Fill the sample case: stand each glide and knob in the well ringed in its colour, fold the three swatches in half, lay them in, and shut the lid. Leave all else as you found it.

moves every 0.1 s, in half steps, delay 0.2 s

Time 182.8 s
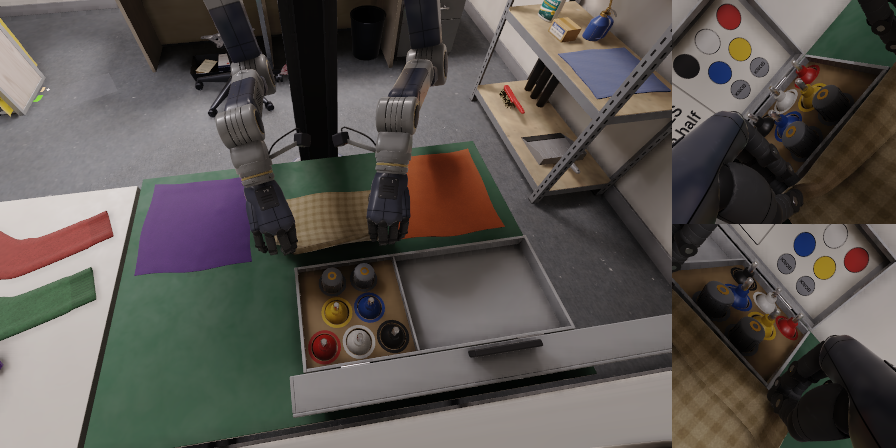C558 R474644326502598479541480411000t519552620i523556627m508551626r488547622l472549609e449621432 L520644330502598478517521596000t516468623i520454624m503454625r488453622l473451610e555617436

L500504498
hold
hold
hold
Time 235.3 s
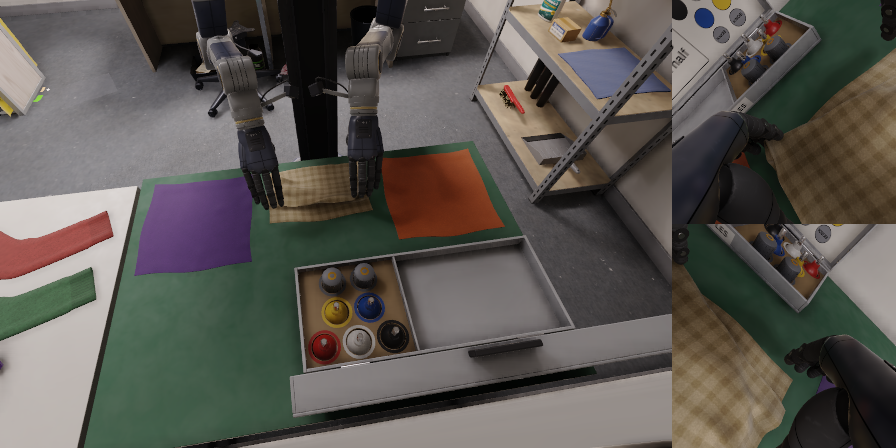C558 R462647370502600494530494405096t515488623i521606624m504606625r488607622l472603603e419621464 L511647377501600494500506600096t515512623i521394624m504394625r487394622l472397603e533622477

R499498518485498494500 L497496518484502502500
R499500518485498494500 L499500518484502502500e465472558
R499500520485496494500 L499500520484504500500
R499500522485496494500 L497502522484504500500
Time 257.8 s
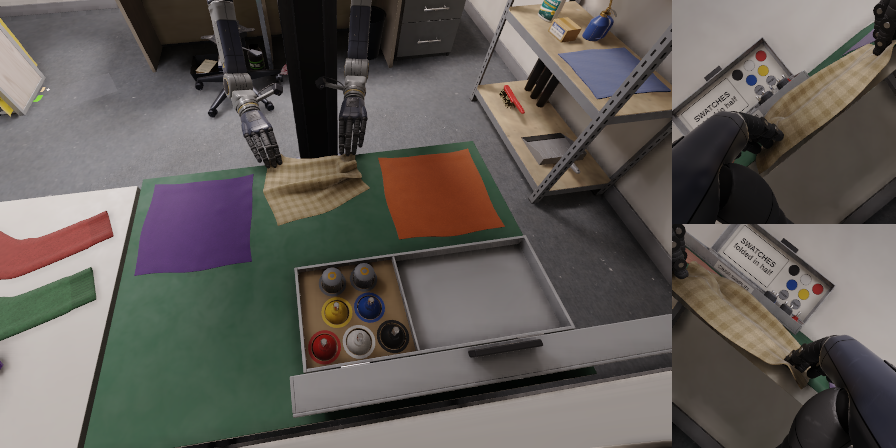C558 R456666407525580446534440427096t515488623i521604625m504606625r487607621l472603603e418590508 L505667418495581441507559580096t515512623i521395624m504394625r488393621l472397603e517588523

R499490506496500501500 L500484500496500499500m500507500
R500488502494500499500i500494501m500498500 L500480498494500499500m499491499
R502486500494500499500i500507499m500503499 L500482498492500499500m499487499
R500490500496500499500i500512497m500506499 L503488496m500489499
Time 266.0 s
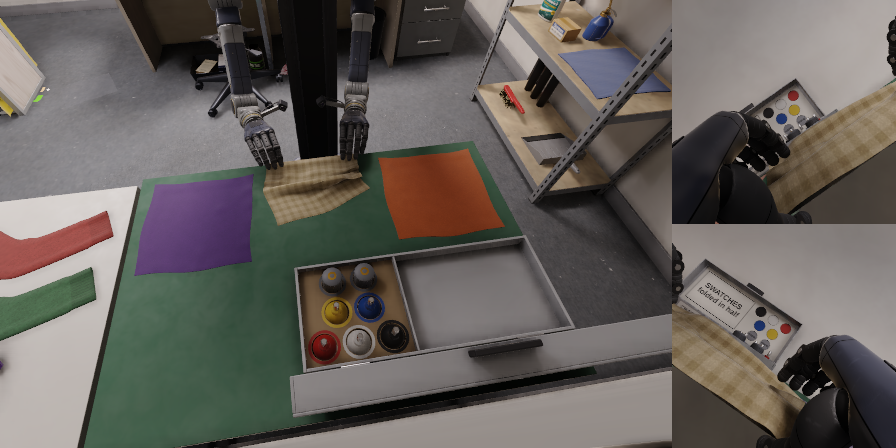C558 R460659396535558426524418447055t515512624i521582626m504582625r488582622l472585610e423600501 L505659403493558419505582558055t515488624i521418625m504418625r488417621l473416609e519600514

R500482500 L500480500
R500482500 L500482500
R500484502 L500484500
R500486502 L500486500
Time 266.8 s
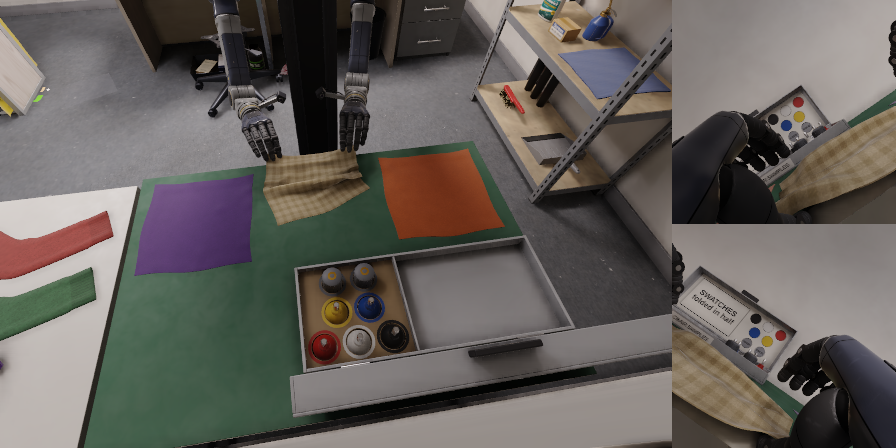C558 R460653396535557425524418448055t515512624i521582626m504582625r488582622l472585610e422597503 L505653403492558419505582558055t515488624i521418625m504418625r488417621l473416609e519597517

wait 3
L502502502
L501502506
L499502508
L499502508
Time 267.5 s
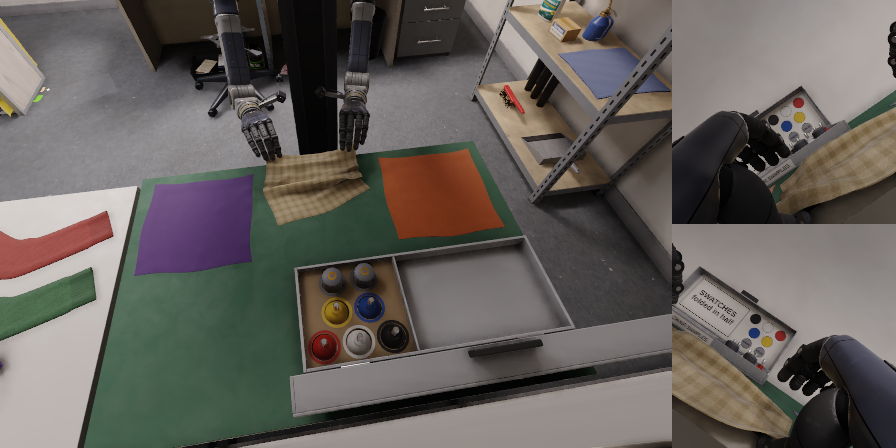C558 R460653396535557425524418448055t515512624i521582626m504582625r488582622l472585610e422597503 L505653403493558419505582557055t515488624i521418625m504418625r488417621l473416609e519596517

hold
hold
hold
L500500500
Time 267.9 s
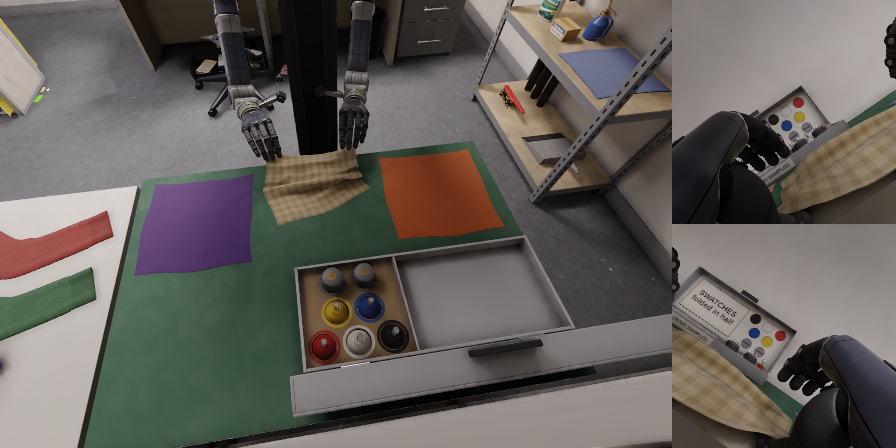C558 R460653396535557425524418448055t515512624i521582626m504582625r488582622l472585610e422597503 L505653405493558419505582557055t515488624i521418625m504418625r488417621l473416609e519596518

hold
L500500498
L501500494
L501500492
L501498492
L501498492
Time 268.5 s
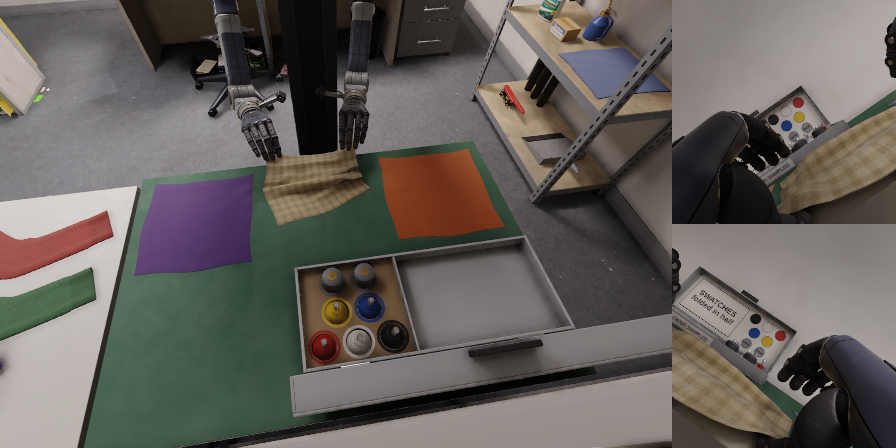C558 R460653396535557425524418448055t515512624i521582626m504582625r488582622l472585610e422597503 L505653404492558419505582557055t515488624i521418625m504418625r488417621l473416609e519596518

L501498492
hold
L502500498
hold
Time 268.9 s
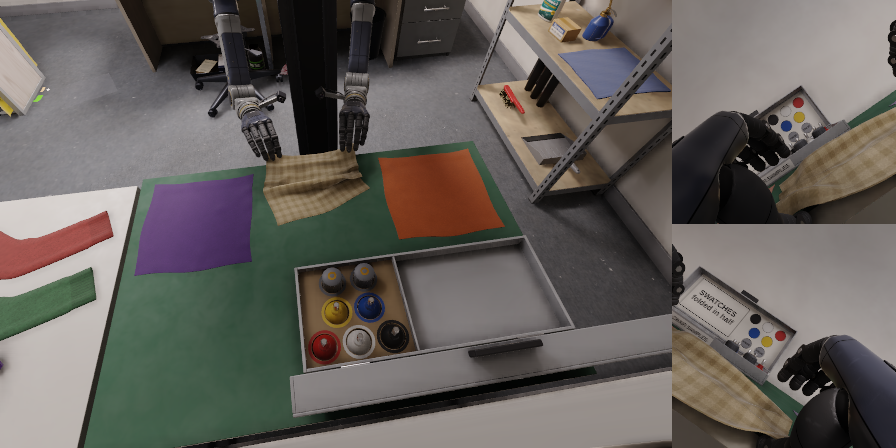C558 R460653396535557425524418448055t515512624i521582626m504582625r488582622l472585610e422597503 L505653403492558419505582557055t515488624i521418625m504418625r488417621l473416609e519597517

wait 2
L499502506
L498502512
L498506512500502498500
L499510510
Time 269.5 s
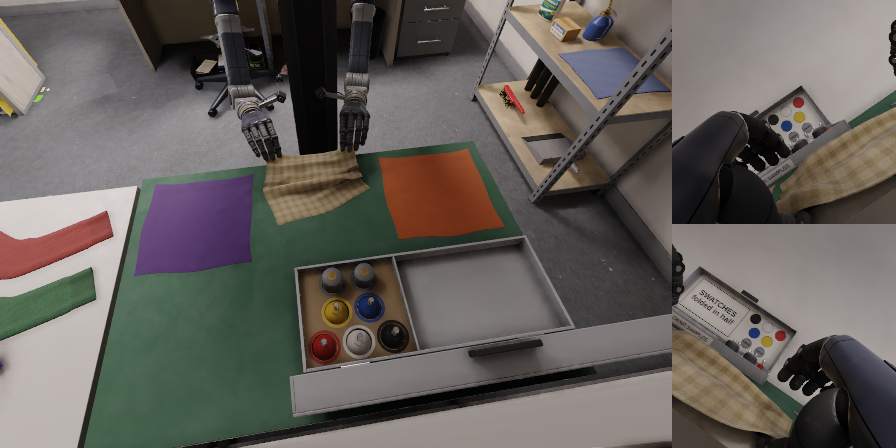C558 R460653396535557425524418448055t515512624i521582626m504582625r488582622l472585610e422597503 L505653403492558419505582557055t515488624i521418625m504418625r488417621l473416609e519597517

L499516506
L500520502
L500520498
L501518496
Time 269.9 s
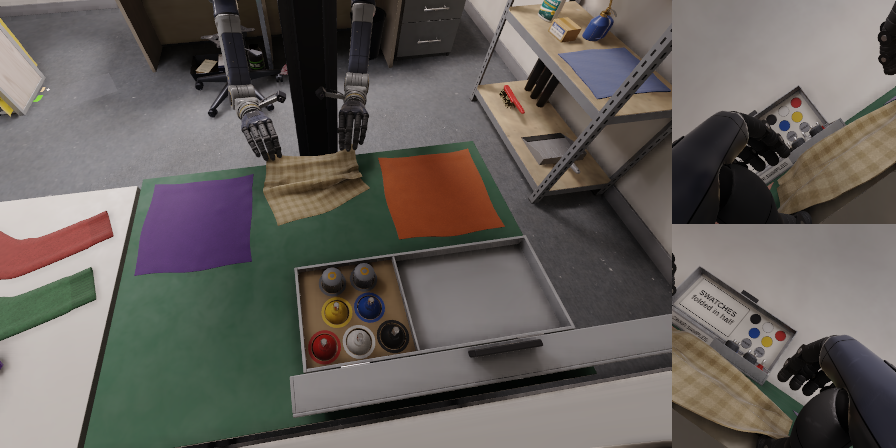C558 R460653396535557425524418448055t515512624i521582626m504582625r488582622l472585610e422597503 L505656405492558419506582557055t515488624i521418625m504418625r488417621l473416609e520597517

L501514492
L502510488
L502506488
L501502492
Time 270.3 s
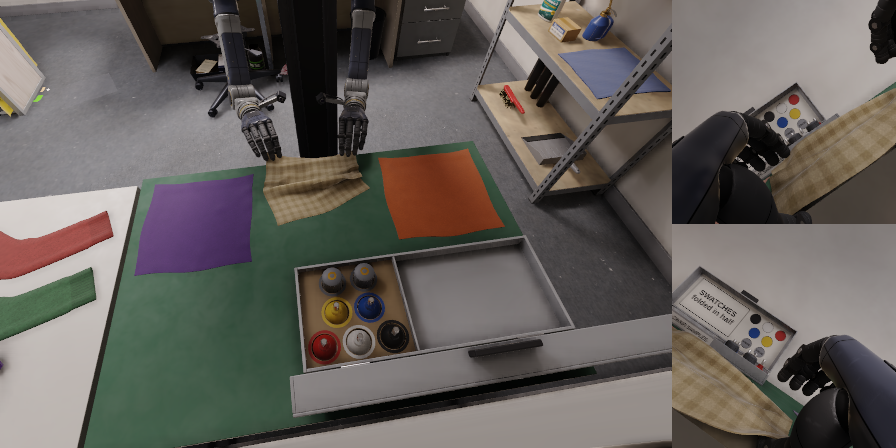C558 R460653396535557425524418448055t515512624i521582626m504582625r488582622l472585610e422597503 L505659404492558419506582557055t515488624i521418625m504418625r488417621l473416609e520599515

L501502496
L500500498
hold
hold
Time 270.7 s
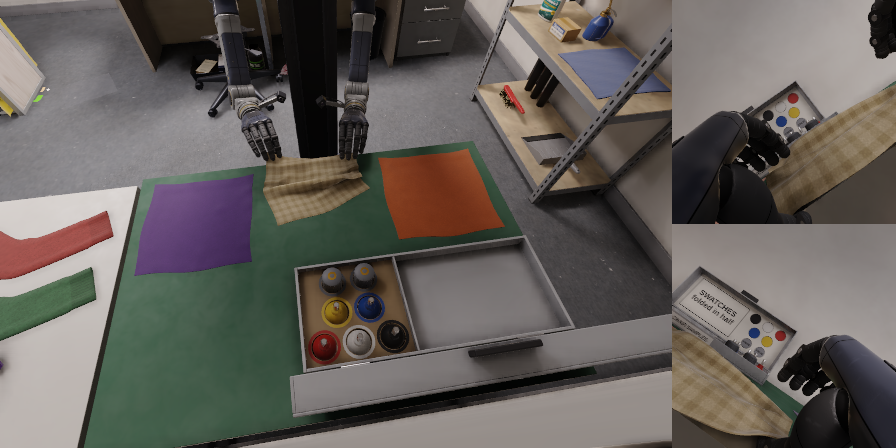C558 R460653396535557425524418448055t515512624i521582626m504582625r488582622l472585610e422597503 L505660403492558419506582557055t515488624i521418625m504418625r488417621l473416609e520601514

L500502500
L500512502
L499524504
L499528504
L502528502
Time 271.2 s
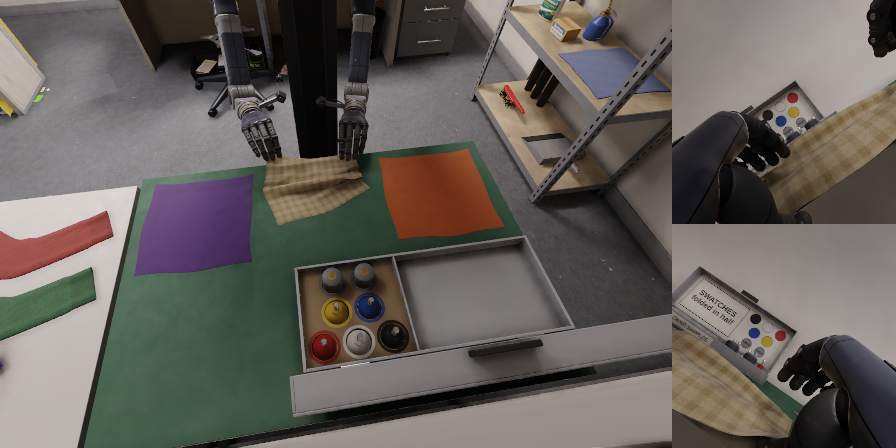C558 R460653396535557425524418448055t515512624i521582626m504582625r488582622l472585610e422597503 L505662403492558419506582557055t515488624i521418625m504418625r488417621l472416609e520602513

L502520502
L500516502
L500512500m500503500
Li500504501r500501500
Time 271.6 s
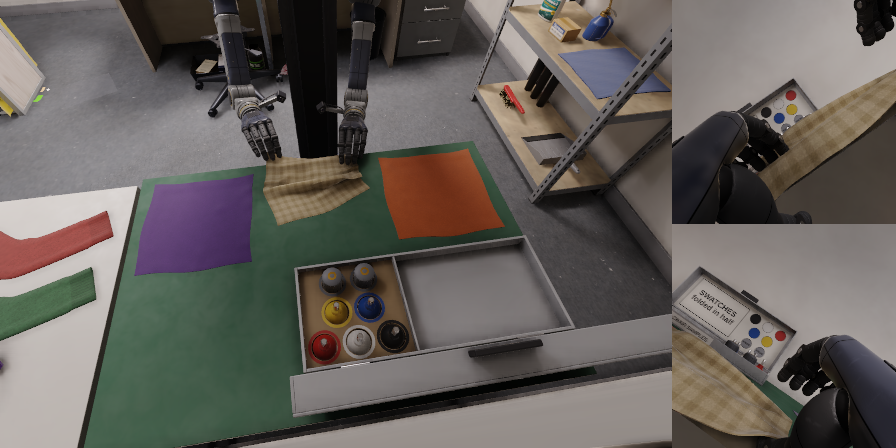C558 R460653396535557425524418448055t515512624i521582626m504582625r488582622l472585610e422597503 L505666404492557418506582557058t515488624i521416625m504416625r488417621l473416609e520603511

L500508498m500505500
Li501505501m500506500r500502500
L500510498i501506500m500507500
Lr500502500
L501510494i500507500m500507499
L501510492m500507499
L502510488m500507499
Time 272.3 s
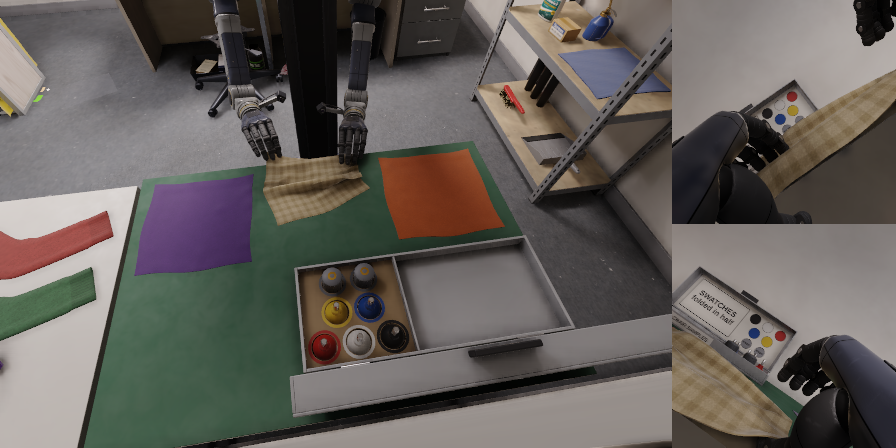C558 R460653396535557425524418448055t515512624i521582626m504582625r488582622l472585610e422597503 L505666404492556417506583556058t515488624i521416625m504416626r488418622l473416609e520604511

L502512484i500506500r500499500
L503512482m499506500r500499500
L505512482i500505500
L505512482
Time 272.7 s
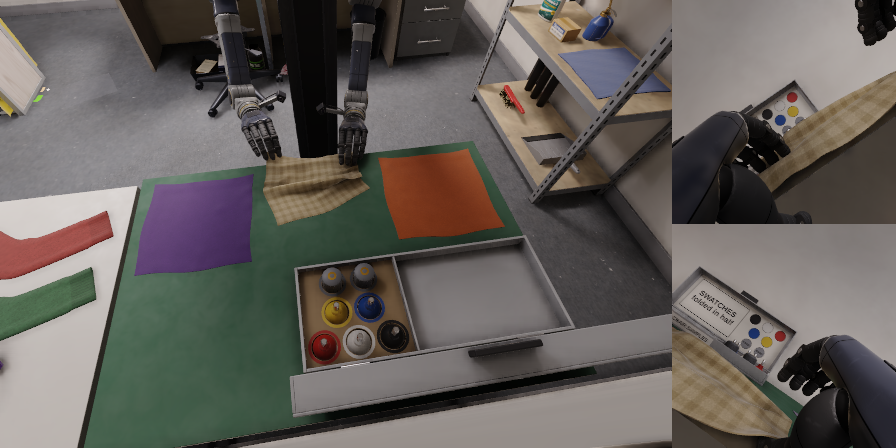C558 R460653397535557425524418448055t515512624i521582626m504582625r488582622l472585610e422597503 L505665402492556417506583555055t515488624i521418625m504419624r488418622l473416609e520604510

L504512484m500502501
R502500498 L504512488m500502502
Li500503500m500501502
hold
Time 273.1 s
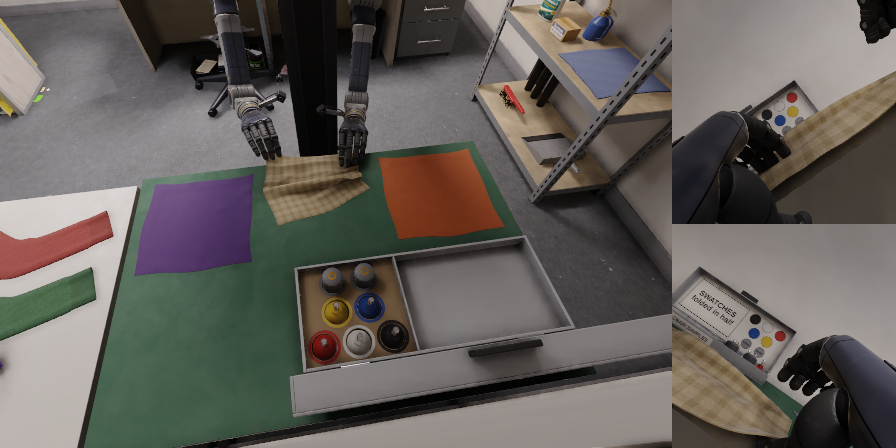C558 R460653397535557425524418448055t515512624i521582626m504582625r488582622l472585610e422597503 L505665401492556417506583555053t515488624i521420625m504421624r487418622l473416609e520605509

Li499502500m500501501
L501500496500500500500m500501501
L503500496502500500500i499502501m500500501
L503502494506498501500
L502494498
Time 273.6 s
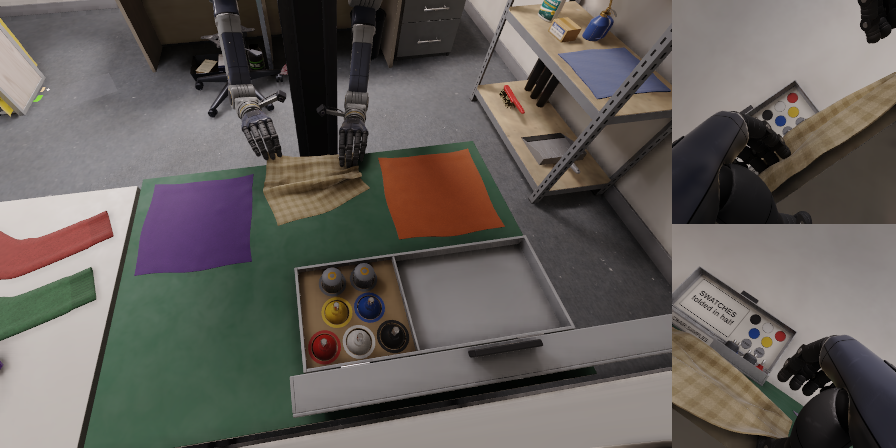C558 R460653397535557425524418448055t515512624i521582626m504582625r488582622l472585610e422597504 L505665400492555417506583555054t515488624i521420625m504420626r487418622l473416609e520605509

L499488504504500499500i500501500m500500499
L499486506502500498500i500499500m500499499
L501488510504498501500i500498499
L501490508i500498499
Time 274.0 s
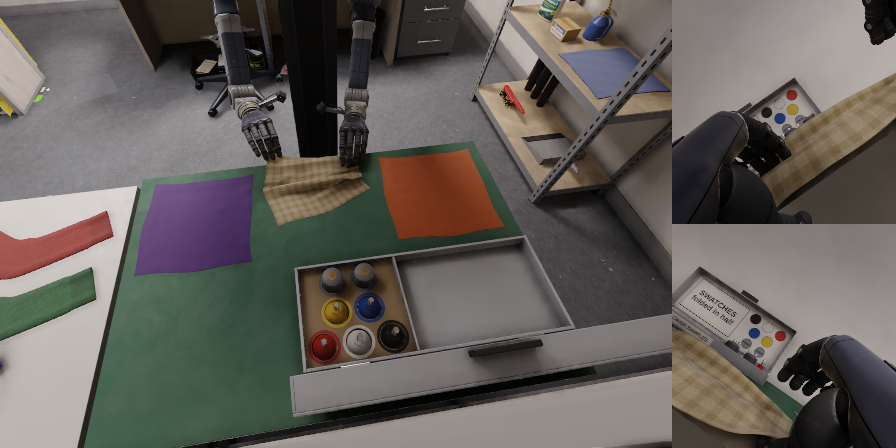C558 R460653396535557425524418448055t515512624i521582626m504582625r488582622l472585610e422597503 L505663401493558419506582558054t515488624i521421626m504419626r487418622l472416609e520603511

L499494508
hold
hold
hold
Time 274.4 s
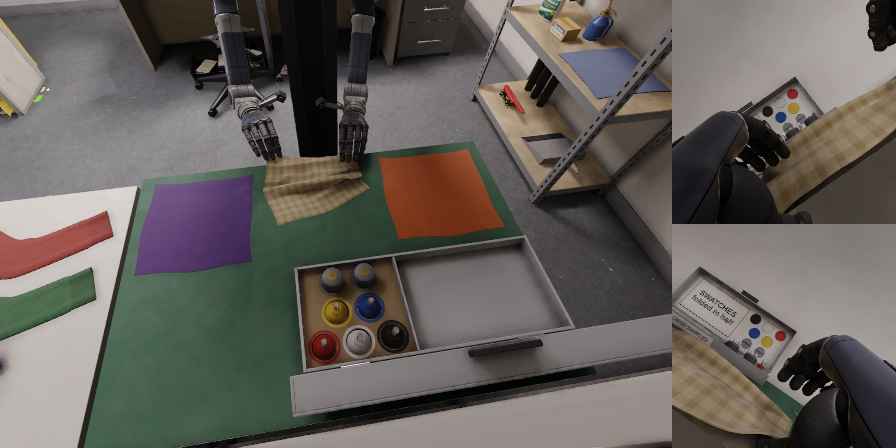C558 R460653396535557425524418448055t515512624i521582626m504582625r488582622l472585610e422597504 L505661402493559419505581559055t515488624i521419625m504419625r487418622l473416609e519601513

L500500498504500499500t500508500i500491500m500492500r500492500l500493499
L501500494508500499500t500516500i500484500m500483500r500484500l500486496
L499498492510500499500t500515500i500485500
L499500492514500500500r500492500l500493497
L499500490516500498500
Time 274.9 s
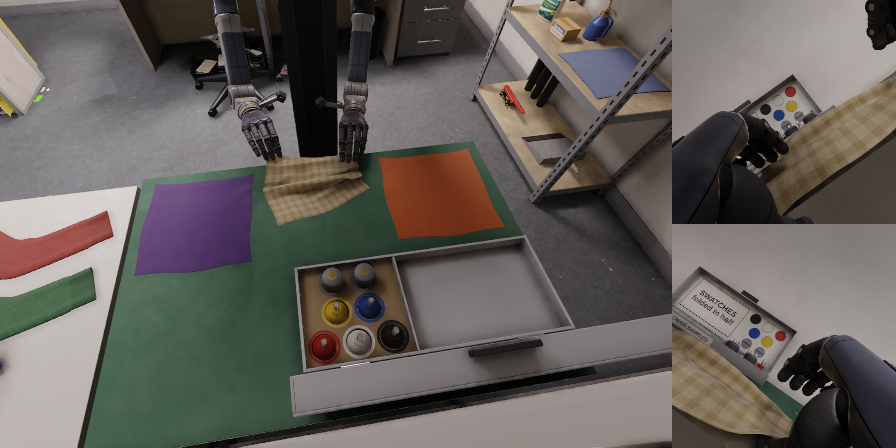C558 R460653396535557425524418448055t515512624i521582626m504582625r488582622l472585610e422597504 L505661402494561421505579561072t515496625i521410625m504410626r487409622l472408608e519600514

L500498488516500498500r500499500
L500498488514500498500
L499498490514500498500
L499500490516500498500
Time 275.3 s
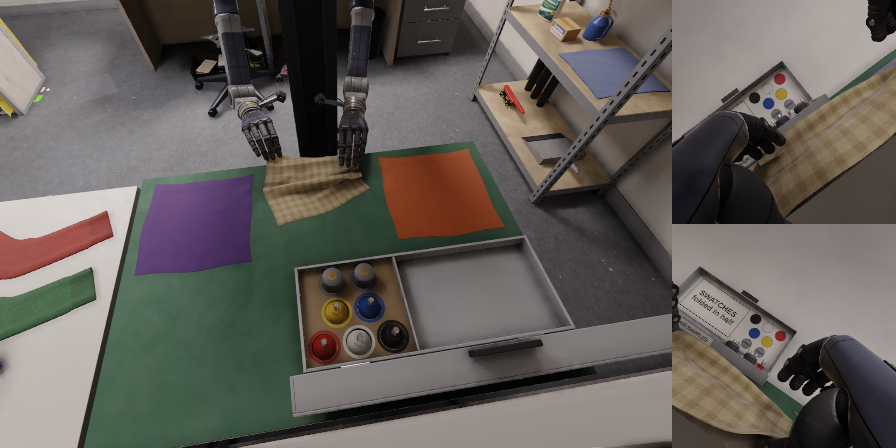C558 R460653396535557425524418448055t515512624i521582626m504582625r488582622l472585610e422597504 L505662400494570429506572570089t515505624i521401625m504402625r487401622l472401605e518599515

L499500490516500500500
L499498492512502500500
L499498492510502499500
L499500494508500499500
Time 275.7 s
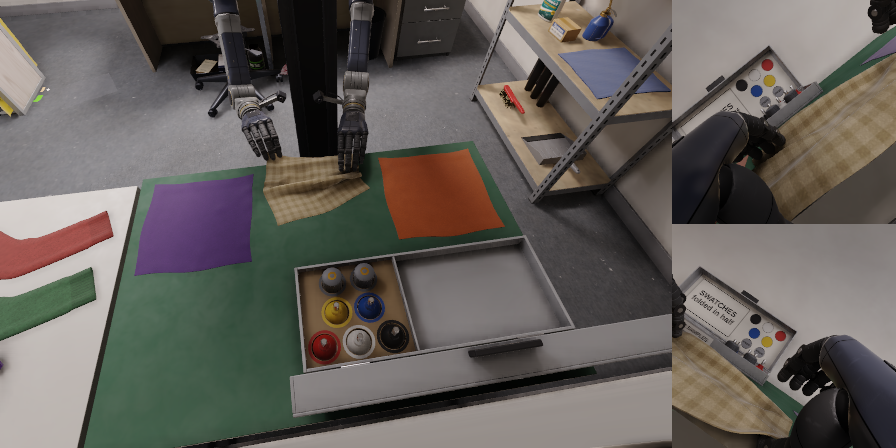C558 R460653396535557425524418448055t515512624i521582626m504582625r488582622l472585610e422597504 L505662398495578437507563578089t515505624i521401625m504402625r487401622l472401605e518599515

L501500496506500499500
L500500498
hold
hold
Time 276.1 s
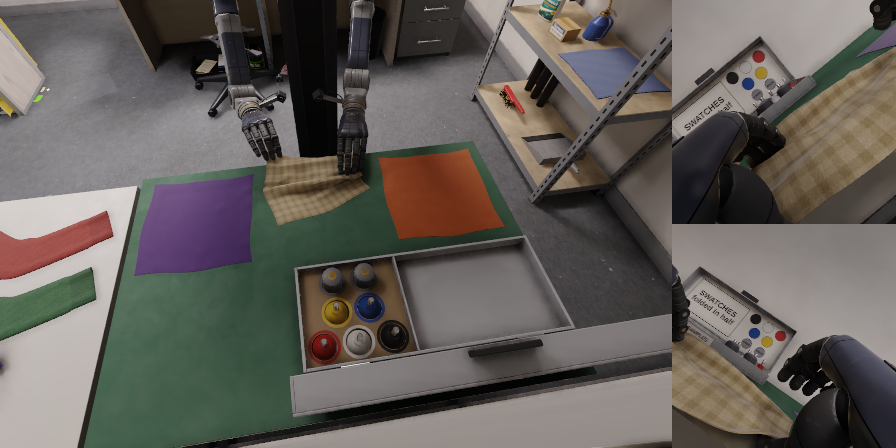C558 R460653396535557425524418448055t515512624i521582626m504582625r488582622l472585610e422597504 L504662397495582443508558581089t515505624i521401625m504402625r487401622l472401605e518599514

hold
hold
L500496500
L500490500500498500500
L500486500
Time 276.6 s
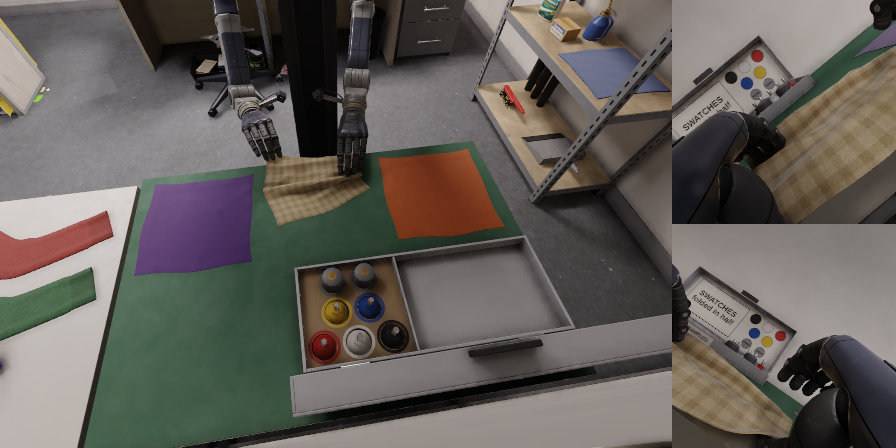C558 R460653396535557425524418448055t515512624i521582626m504582625r488582622l472585610e422597504 L504662397495582443508557582089t515505624i521401625m504402625r487401622l472401605e518599514

L500486502
L499486506
L501484508
L501484508
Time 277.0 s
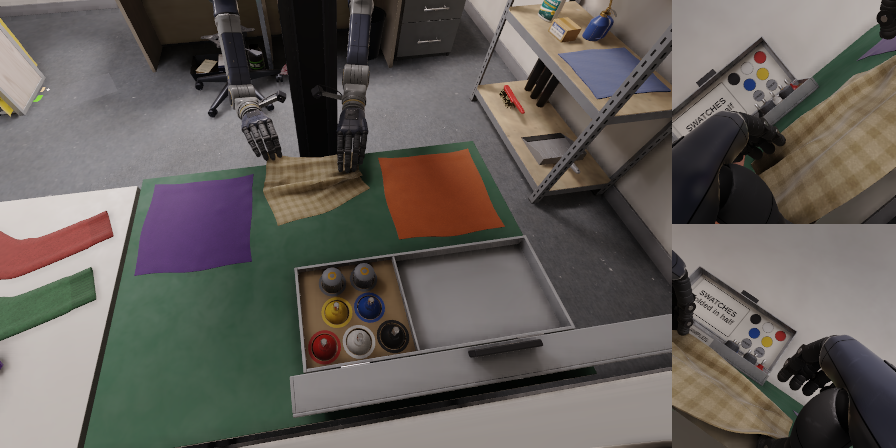C558 R460653396535557425524418448055t515512624i521582626m504582625r488582622l472585610e422597504 L504658397495582443507557582089t515505624i521401625m504402625r487401622l472401605e517597516

L499484506
L499484504
L500482502
L500484500
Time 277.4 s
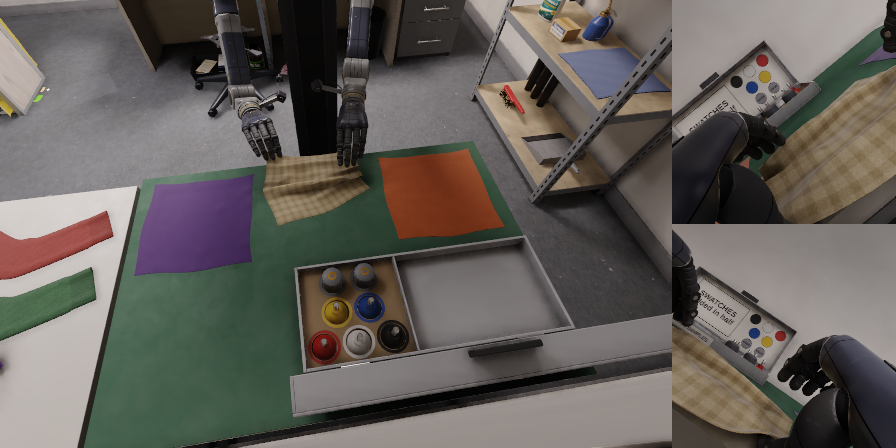C558 R460653396535557425524418448055t515512624i521582626m504582625r488582622l472585610e422597504 L504655398495582443507557582089t515505624i521401625m504402625r487401622l472401605e517596517

L500488500
L500490500
L500492498
hold
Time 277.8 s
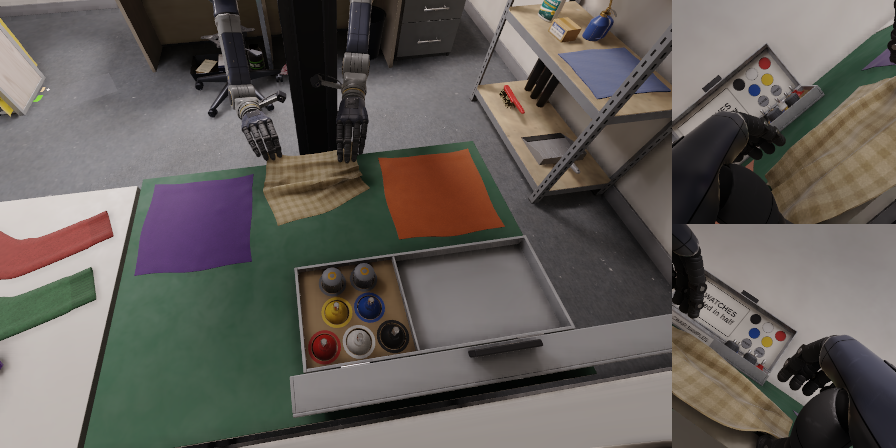C558 R460653396535557425524418448055t515512624i521582626m504582625r488582622l472585610e422597504 L504652399495582443507557582089t515505624i521401625m504402625r487401622l472401605e517594519

hold
hold
R500504502t500505500i500495500m500495500r500495500l500496500 L501502504t500495500i500506500m500505500r500504500
R497506504 L501504506
R497506504t500505500i500495500m500495500r500495500 L501506506t500495500i500506500m500505500r500505500
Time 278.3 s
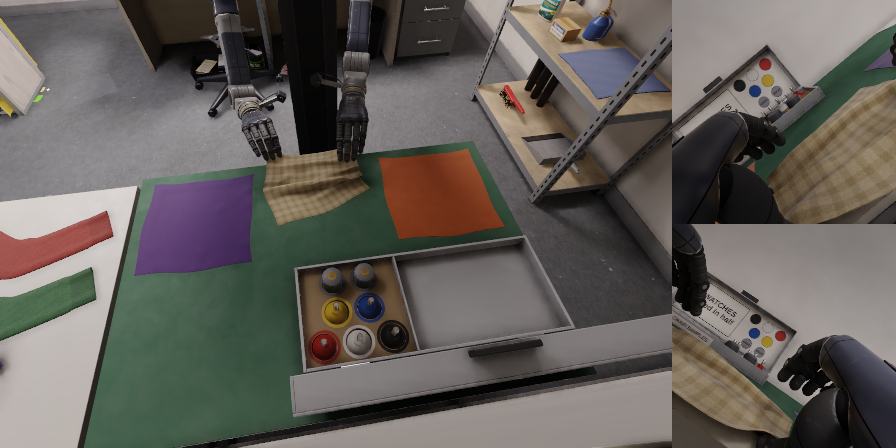C558 R460653397535557425524418448055t515512624i521581626m504581625r488582622l473584610e422597504 L504651398495582443507557582088t515505624i521402625m504402625r487401622l472401605e517594519

R500506502t500504500i500495500m500495500r500495500l500497500 L501504506t500495500i500506500m500505500r500505500
R500504502t500504500i500495500m500495500r500495500l500497500 L501504506t500495500i500506500m500505500r500505500
R500504502i500494500m500495500r500495500l500497500 L501504504t500495500i500506500m500505500r500505500l500496498
R499504504t500504500i500494500m500495500r500495500l500497500 L501504504t500495500i500506500m500505500r500505500
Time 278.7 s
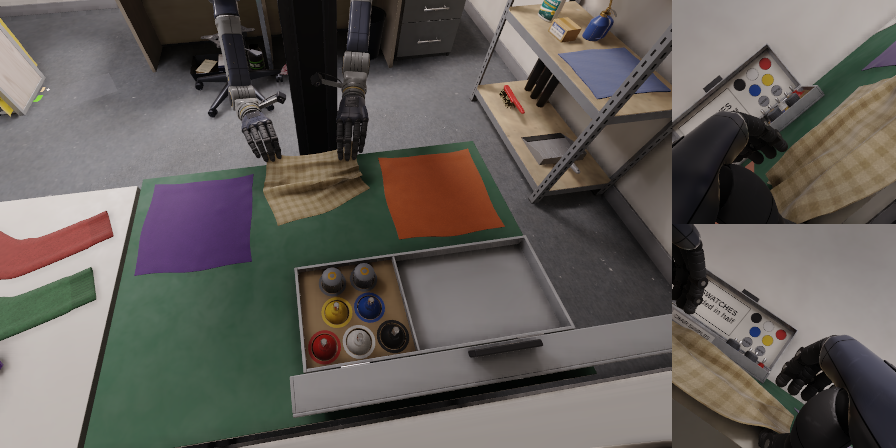C558 R460654397535557425524418448041t515518624i521574626m504574625r488575622l472579610e422597503 L504652400495582443507557582073t515498624i521411625m504409625r487408622l472401605e517593519

R499504504i500494500m500495500r500495500l500497500 L501504504t500495500i500506500m500505500r500505500
R499506504t500504500i500494500m500495500r500495500l500497500 L501504504t500495500i500505500m500505500r500505500
R500506502t500504500i500494500m500495500r500495500l500497500 L501502504t500496500i500505500m500505500r500505500
R500504502t500504500i500494500m500495500r500495500l500496500 L499502504t500496500i500505500m500505500r500505500
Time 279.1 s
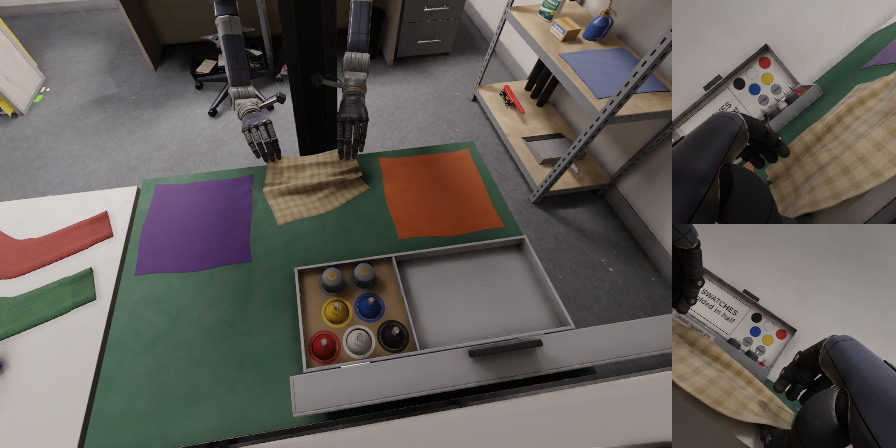C558 R459655398535557425524418448029t515523624i521566626m504567625r488568622l472575610e422597503 L504653401495582443507557582059t515491624i521419625m504416626r487415622l472397603e517593520

R498504502t500504500i500494500m500495500r500495500l500496500 L499504504t500496500i501505500m500505500r500505500
R498504502t500504500i500494500m500495500r500495500l500496500 L501504504t500496500i501504500m500505500r500505500
R500504502t499504500i500494500m500495500r500495500l500495500 L501504504t500496500i500505500m500505500r500505500
R499504504t499504500i500494500m500495500r500495500l500495500 L501502504t500497500i500504500m500505500r500505500
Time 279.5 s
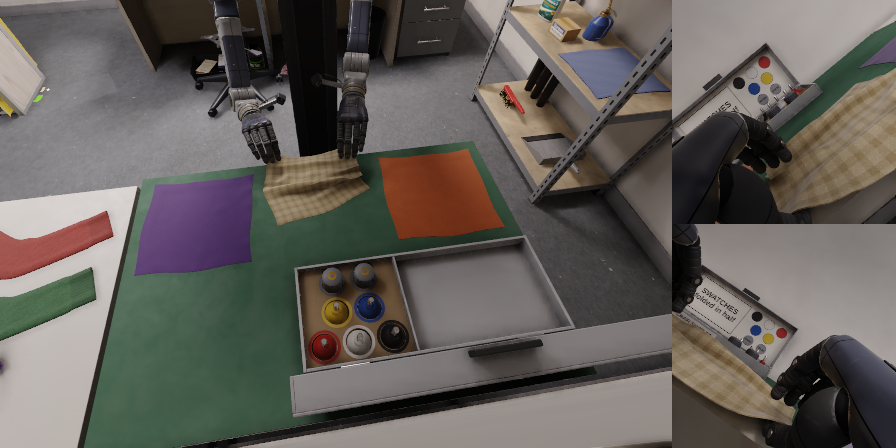C558 R459656399535557425524418448017t516527624i521558626m504560625r488561622l472570610e422597503 L504654402495582443507557582048t515486624i521425625m504423626r488422622l472397603e517592520

R499504504t500504500i500493499m500495500r500495500l500494500 L501502504t500497500i500504500m500505500r500505500
R500504502t500505500i500493499m500495500r500495500l500494500 L501502504t500497500i500504500m500506500r500505500
R500504502t500505500i500494499m500495500r500495500l500494500 L501504504t500497500i500504500m500506500r500505500
Rt500505500m500494500r500494500l501494500 L501504504t500496500i500504500m500506500r500505500
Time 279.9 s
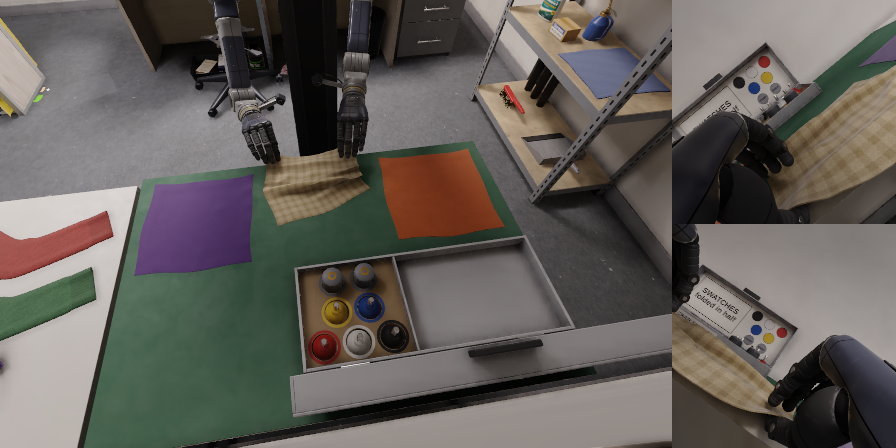C558 R459657399535557425524418448006t515532624i521551625m504555625r488556622l472564610e422597503 L504655403495582443507557582039t515483624i521430625m504428626r488427622l472397603e517592521

Rt500505500m500494500r500494500l501494500 L501504506i500504500m500506500r500505500
Rt500507499l500494499 L501504506t500496500i500504500m500506500r500505500
Rt500508498i500496499m501497498l500492499 L501504504t500496500i500504500m500506500r500505500
Rt501518494i499491496m501494496 L499504504t500496500i500504500m500506500r500505500
